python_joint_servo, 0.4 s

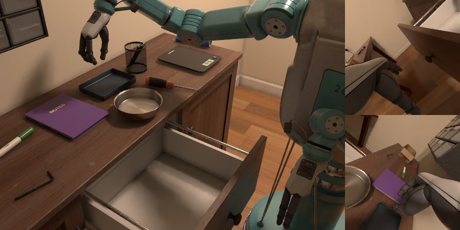R joints -10 64 71 75 73 -94 -36, 315 -715 368, 0 0 -100, 100 -8 0, 21, tips 15 29 124, 22 65 125, 4 65 125. L joints 29 -2 -72 113 -18 -108 66, 340 -63 156, -5 0 -100, -100 0 5, 96, tips 15 12 123, 21 -106 124, 4 -106 125. Torso joints 212. Camera 935 -20 787, -68 -46 -57, -56 83 1
right.servo_j([-0.177, 1.118, 1.242, 1.306, 1.277, -1.633, -0.630])
right.gripper.move(0.021)
right.move_thumb(0.015, 0.029, 0.124)
right.move_index(0.022, 0.065, 0.125)
right.move_middle(0.004, 0.065, 0.125)
left.servo_j([0.511, -0.030, -1.260, 1.964, -0.313, -1.886, 1.146])
left.gripper.move(0.096)
left.move_thumb(0.015, 0.012, 0.123)
left.move_index(0.021, -0.106, 0.124)
left.move_middle(0.004, -0.106, 0.125)
torso.move(0.212)

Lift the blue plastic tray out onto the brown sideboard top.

finish()
